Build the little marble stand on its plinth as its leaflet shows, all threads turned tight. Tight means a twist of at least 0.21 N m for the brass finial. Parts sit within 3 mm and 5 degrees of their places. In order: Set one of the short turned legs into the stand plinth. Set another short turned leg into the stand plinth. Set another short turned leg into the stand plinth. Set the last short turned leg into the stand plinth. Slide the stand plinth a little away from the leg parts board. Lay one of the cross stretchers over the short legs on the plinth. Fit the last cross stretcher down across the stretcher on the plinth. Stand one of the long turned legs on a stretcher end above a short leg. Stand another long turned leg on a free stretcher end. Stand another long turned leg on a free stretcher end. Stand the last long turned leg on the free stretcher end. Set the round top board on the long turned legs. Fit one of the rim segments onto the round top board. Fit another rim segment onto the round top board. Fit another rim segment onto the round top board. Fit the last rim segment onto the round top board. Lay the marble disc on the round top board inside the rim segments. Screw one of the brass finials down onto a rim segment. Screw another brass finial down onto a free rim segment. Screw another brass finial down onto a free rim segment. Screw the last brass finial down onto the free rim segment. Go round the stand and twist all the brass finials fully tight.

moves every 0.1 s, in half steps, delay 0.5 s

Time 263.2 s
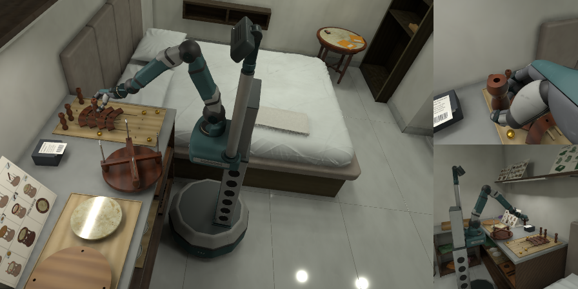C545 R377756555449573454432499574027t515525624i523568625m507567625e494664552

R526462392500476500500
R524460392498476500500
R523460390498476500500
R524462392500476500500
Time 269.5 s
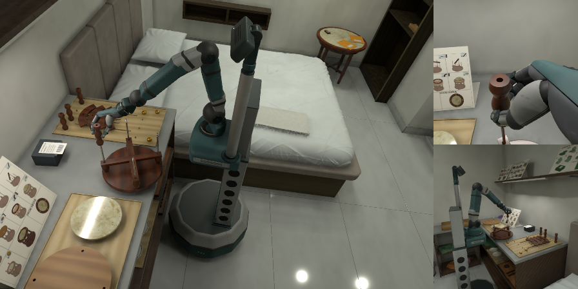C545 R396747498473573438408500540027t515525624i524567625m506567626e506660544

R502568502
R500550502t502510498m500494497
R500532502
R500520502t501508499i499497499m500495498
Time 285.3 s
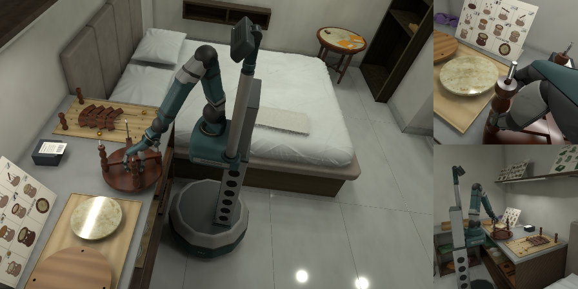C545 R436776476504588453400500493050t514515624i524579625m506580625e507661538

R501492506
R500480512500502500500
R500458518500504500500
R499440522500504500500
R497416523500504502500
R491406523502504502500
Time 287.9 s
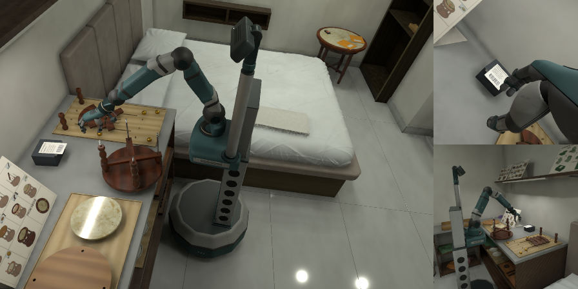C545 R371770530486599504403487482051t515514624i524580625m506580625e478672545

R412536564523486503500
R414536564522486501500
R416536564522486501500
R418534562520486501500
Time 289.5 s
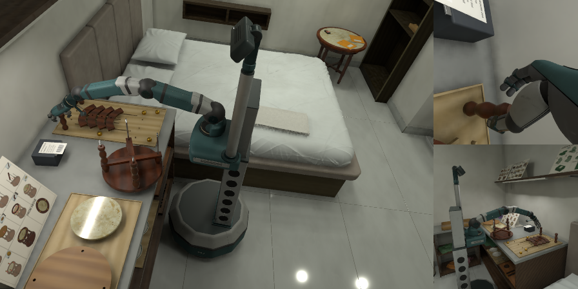C545 R321789568479588542411501454051t515514624i524580625m506580625e442720556

R491540519500502502500
R490538517500502502500
R494528513500502500500
R497518508
R499508504
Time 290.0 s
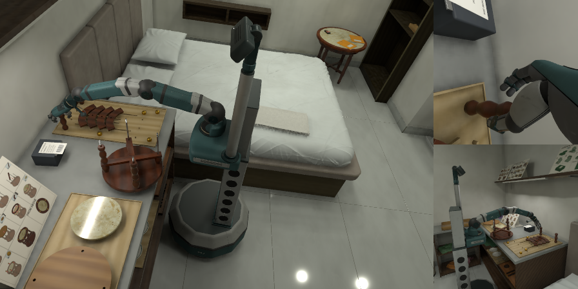C545 R320793570479588542411501454051t515514624i524580625m506580625e440725557

hold
hold
Rt500506500i500495500m500495500
hold
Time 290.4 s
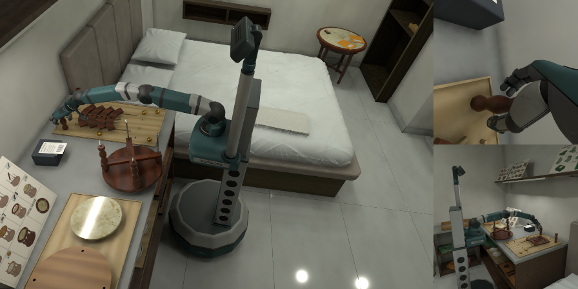C545 R318800573480588542410501456051t515514624i524580625m506580625e439732558

Ri500495500m500495500
Rt500504500i500495500m500495500
Rt500504500i500495500m500495500
Rt500504500i500495500m500495500
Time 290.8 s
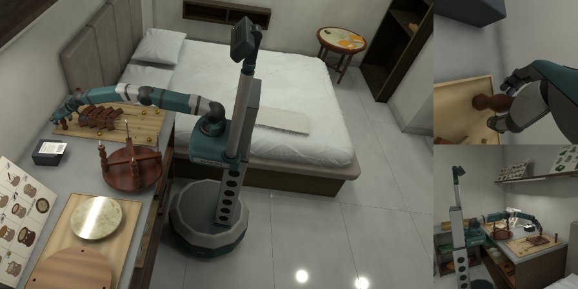C545 R318800574479588542410500456049t515515624i524579625m506579625e439733558

Rt500504500i500495500m500495500
Rt500505500i500495500m500495500
Rt500505500i500495500m500495500
Rt500502500i500499500m500499500
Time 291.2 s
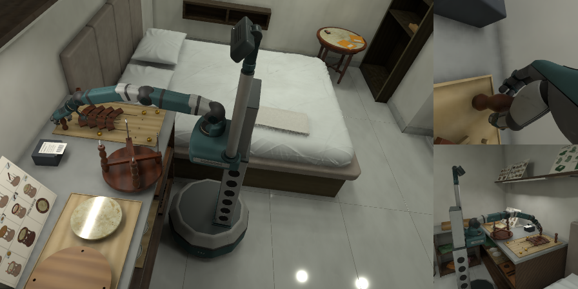C545 R318800574479588542410500456036t515521625i524572625m506572625e439733558

Rt500506498i499498499m500498499
Rt501510497i499496499m500496498
Rt501511497m500495498
Rt501511498i499494499m500494498
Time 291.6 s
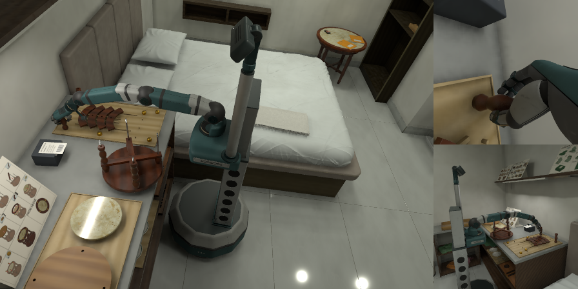C545 R318800574479588542410500456028t515524625i524567626m506567626e439733558

Rt500510498
hold
hold
R500490500
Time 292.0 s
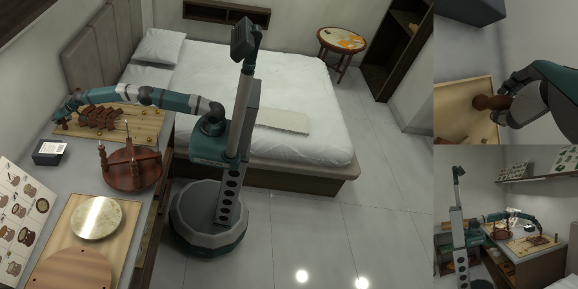C545 R318800574479588542410500456027t516525624i524568626m506567625e439733558

R500478500
R502454500
R508434497
R529422490
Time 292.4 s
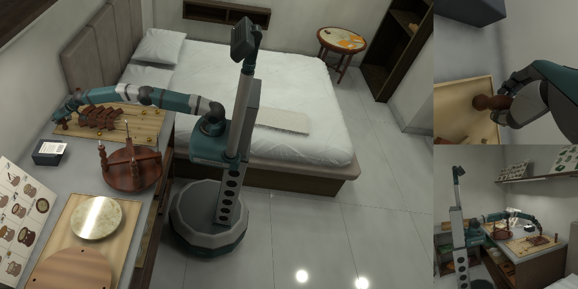C545 R318800574479588542410500456027t515525624i524567626m506567625e439733558

R552420481
R575426472500498500500
R588438466500496500500
R596446465500496498500
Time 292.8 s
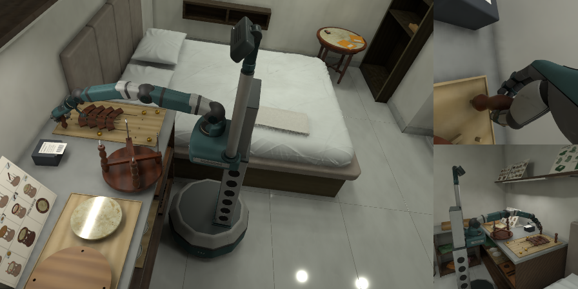C545 R319790573479588542410500456027t515525624i524567626m506567625e440726558

R596448465500496498500
R594448465500496498500
R594448465500496498500
R594448467500496498500
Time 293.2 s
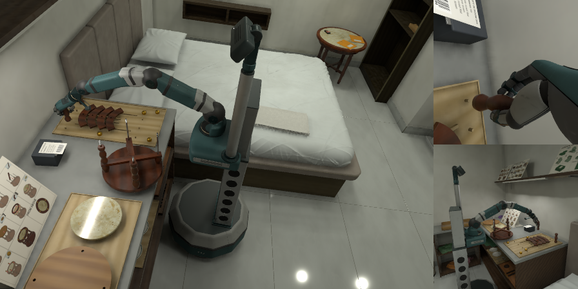C545 R332777568478588542411499454027t515525624i524567626m506567625e451699556

R594448467500494498500
R594448465499494496500
R594446463499494496500
R594446465500494498500
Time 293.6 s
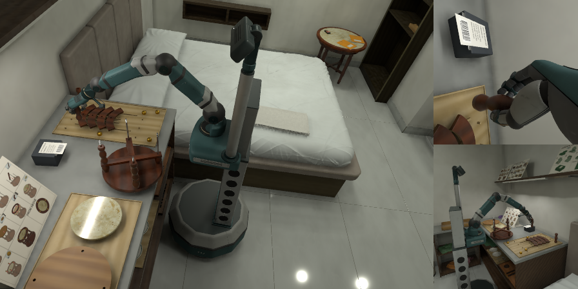C545 R352766561476588541413499451027t515525624i524567626m506567625e467679553

R594448465500494498500
R594448465500494498500
R592448465500492498500
R592446463500492498500
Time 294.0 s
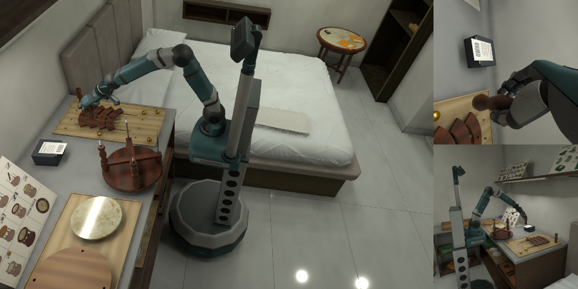C545 R372756553475588540415500447027t515525624i524567626m506567625e486667550

R592446465500490498500
R590448466500490498500
R585456468500490498500
R569478472500492498500
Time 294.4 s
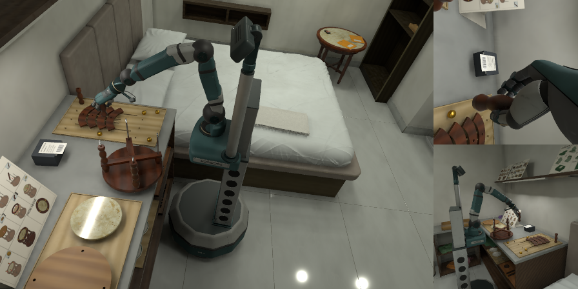C545 R392745546472588539418499443027t515525624i524567626m506567625e508660549

R550502479500494498500
R524518487
R509522495
R502514498500500498500
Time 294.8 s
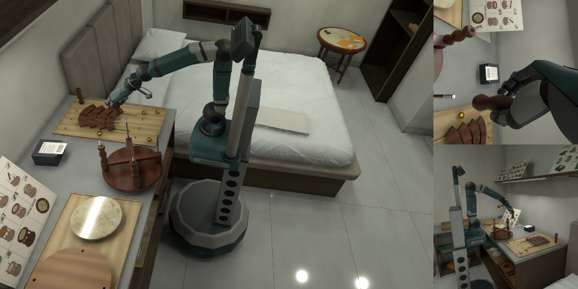C545 R410735540470588537422499437027t515525624i524567626m506567625e530659551

hold
hold
hold
R500500500
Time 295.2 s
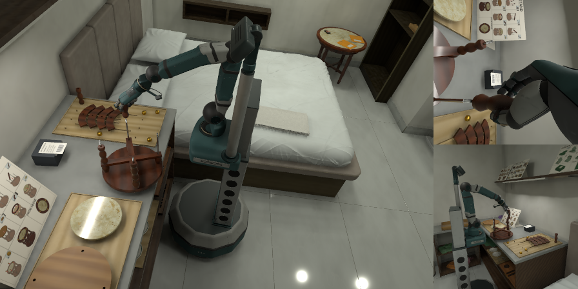C545 R417737537469588536424500435027t515525624i524567626m506567625e536659552

R500502500
R498504498
R498504498
R500504500
R502506500
R500508500
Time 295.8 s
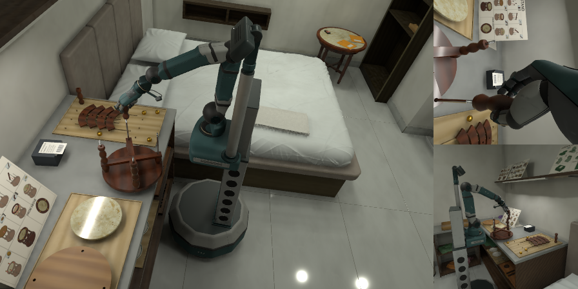C545 R417738537470588536424500435027t515525624i524567626m506567625e535659552

R500510500
R500510500
R500508500
R500508500
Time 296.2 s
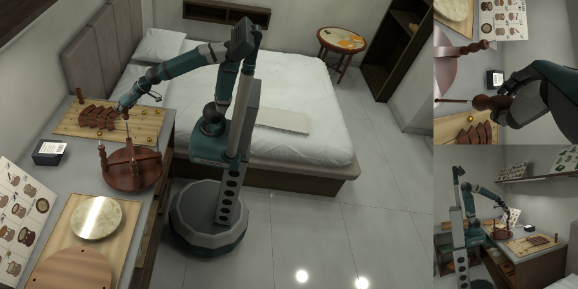C545 R417739537469588536424500435027t515525624i524567626m506567625e535659552

R500510500
R500508500
R500504500
hold
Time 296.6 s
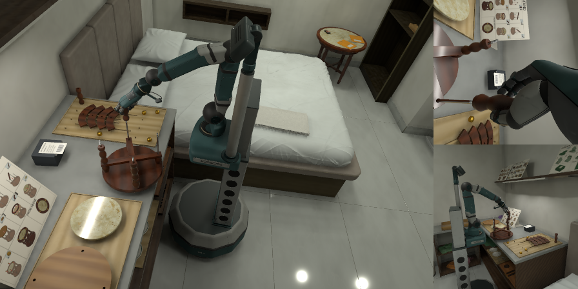C545 R417740537470588536424500435027t515525624i524567626m506567625e534659551

hold
R500508500
R500518500
R500536500
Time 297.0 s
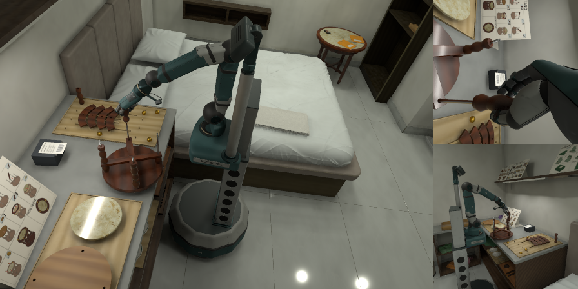C545 R417742537470588536424500435027t515525624i524567626m506567625e533659551

R500552498
R500574498
R500586498
R502588500
R502582500
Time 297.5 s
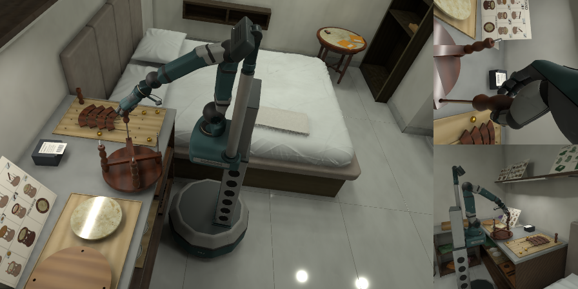C545 R417745537469588536424500435027t515525624i524567626m506567625e531659551

R502568500
R502550500
R502534500
R502522500t501507499i500496499m500495499
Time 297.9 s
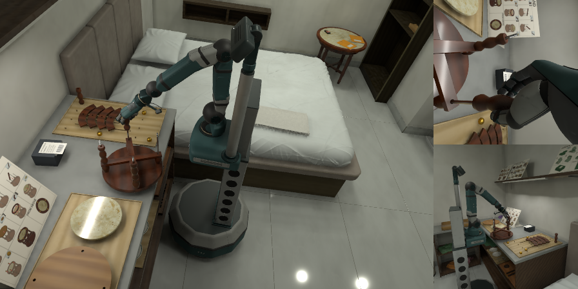C545 R417760536470588536424500435027t515525624i524567626m506567625e520659549

Rt500502500i500499500m500498500
Rt500499500i500501500m500501500
R500500498t500497500i500503500m500503500
Rt500495500i499505500m500505500
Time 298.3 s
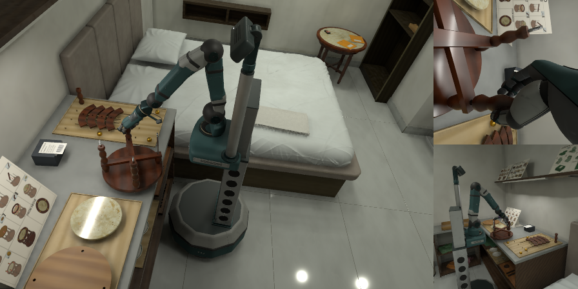C545 R417773536470588536424500435027t515525624i524567626m506567625e510660548

R500500500t501488499i499513499m500512499
Rt501491500i500510500m500509500
Rt501495500
Rt500499500m500501500
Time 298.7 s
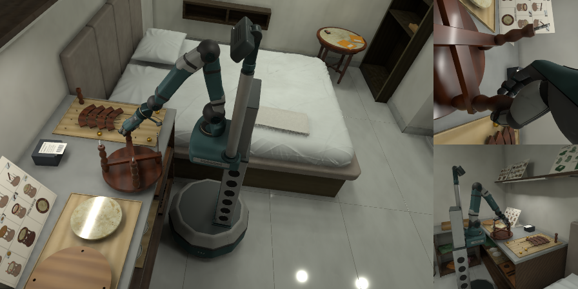C545 R417775536470588536424500435029t514524624i524568626m506569626e509660548

hold
hold
Ri500499500
hold
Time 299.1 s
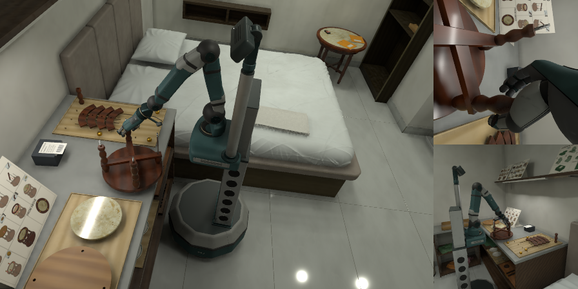C545 R417775536470588536424500435050t515514624i524580626m506579626e509660548

hold
R504490497500498500500
R507478493
R513458488500496500500
R516440486500496500500
R513416488
R505404495498502500500
R484426516492514499500
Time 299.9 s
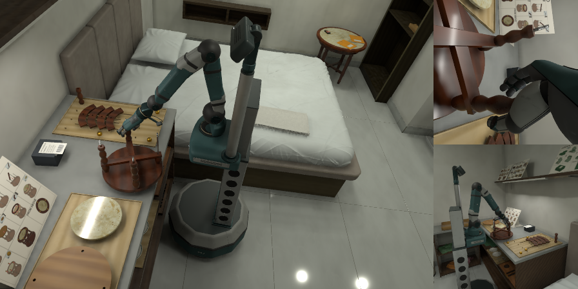C545 R418772535469588535425500434050t515514624i524579626m506579626e512659548

R467460537486526498500
R454492551484532498500
R453510555482534500500
R453520559482534502500
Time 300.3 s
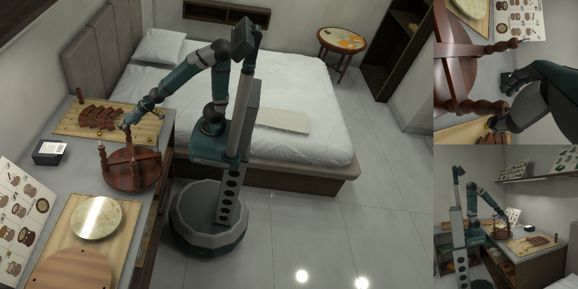C545 R420755534469589534425499434050t515514624i524579626m506579626e527659551

R452522559482534502500
R452522561482534502500
R450522563482534504500
R450522563482534504500
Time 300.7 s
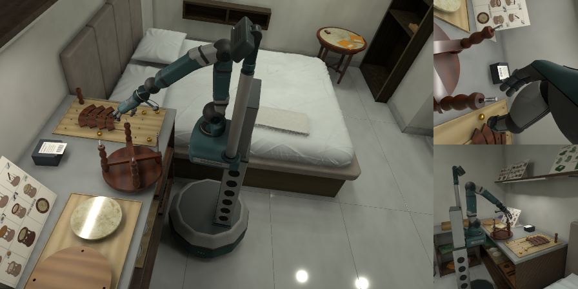C545 R412753542476592530413493451050t515514624i524579626m506579626e523659550

R450524565480534505500
R450524565481532507500
R451524567481532507500
R451524567481532507500
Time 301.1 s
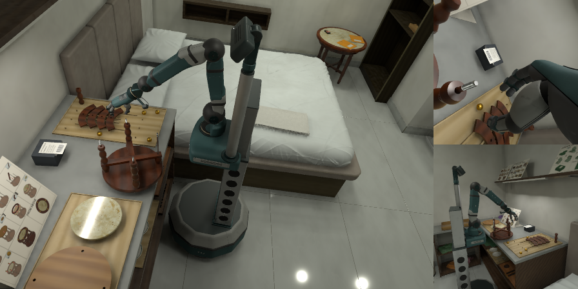C545 R401759555482596521403486478050t515514624i524579626m506579626e511659550

R449524568481532509500
R449526570481532509500
R447526570479532509500
R447526570479532509500
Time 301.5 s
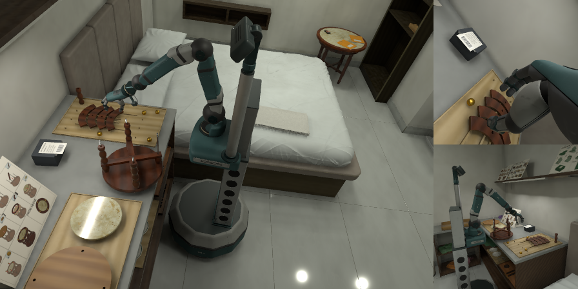C545 R392763565483598513402482500050t515514624i524579626m506579626e499662553

R447528570479530511500
R447528572479530511500
R445528572479530511500
R445528572479530511500
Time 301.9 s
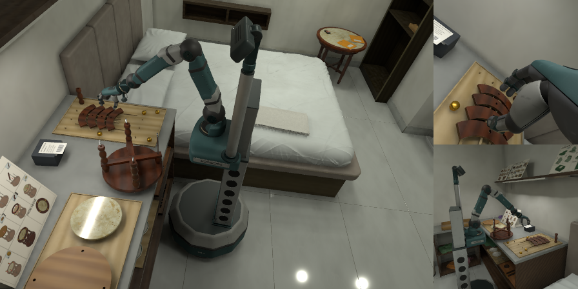C545 R381768578479598502405480525050t515514624i524579626m506579626e487667558

R445528574480530513500
R445528574478530513500
R445530574478530513500
R445530574478528513500
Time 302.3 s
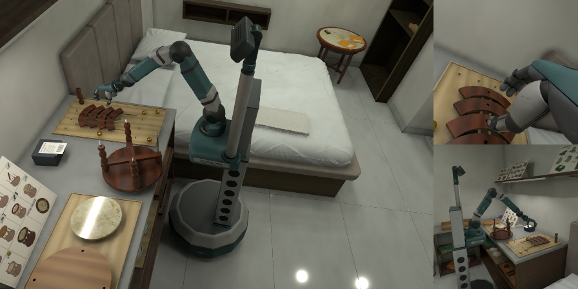C545 R369773592473596492415480548050t515514624i524579626m506579626e476675565

R444530576478528515500
R444532576478528515500
R444532576478528515500
R444532576478528517500
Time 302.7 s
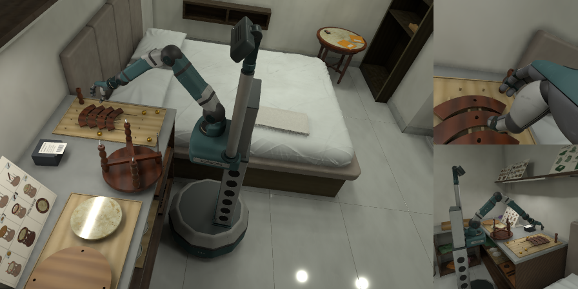C545 R356780608461591483431484570050t515514624i524579626m506579626e466685572

R443532574478526517500
R451528567482522515500
R459522554485518512500
R473516538489514510500
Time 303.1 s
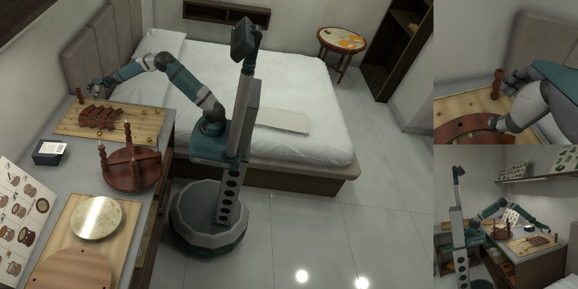C545 R345785621451584478446490583050t515514624i524579626m506579626e457699580

R483510526493508507500
R494504515
hold
hold
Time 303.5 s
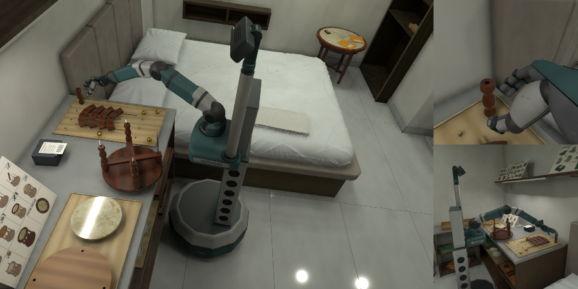C545 R333790634440576476460498592050t515514624i524579626m506579626e451716586

R500500500500500500500
hold
hold
R496504499
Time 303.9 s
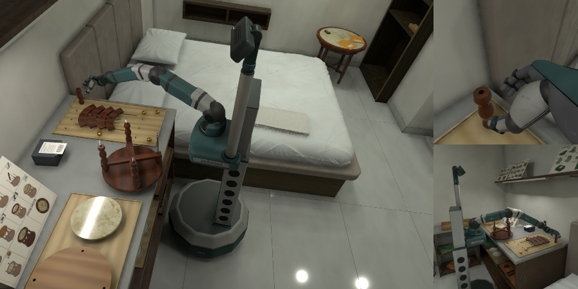C545 R331792637437573476464500593050t515514624i524579626m506579626e450721587

R490510497
R481520493500498500500
R477530491
R472532490500498500500
R472532490500498500500
R479524491500498502500
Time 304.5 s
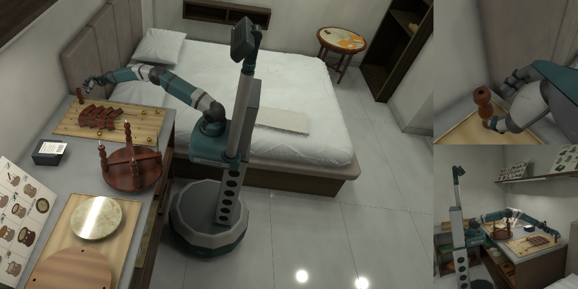C545 R331792637437573476464500593050t515514624i524579626m506579626e449723587

R487516494
R494506499
R498502500500500500500
hold
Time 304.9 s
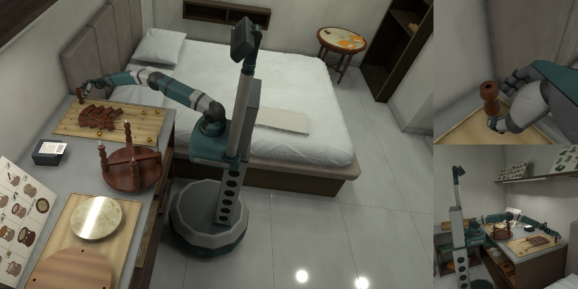C545 R325798635437573474462500593050t515514624i524579626m506579626e447735587

hold
Rt500505501i500495500m500495500
hold
Rt500505500i500494500m500495500
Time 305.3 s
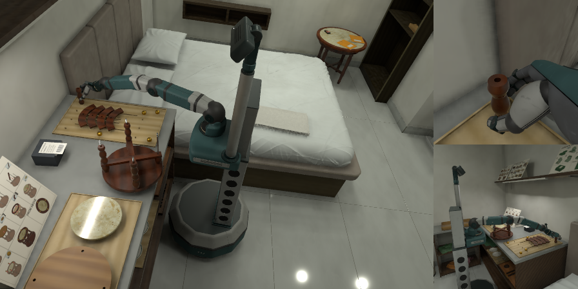C545 R323801634437573474462500592050t515514624i524579626m506579626e446740586

Rt500505500i500493500m500495500
Rt500505500i500493500m500495500
Rt500504500i500493500m500495500
Rt500505500i500493500m500494500
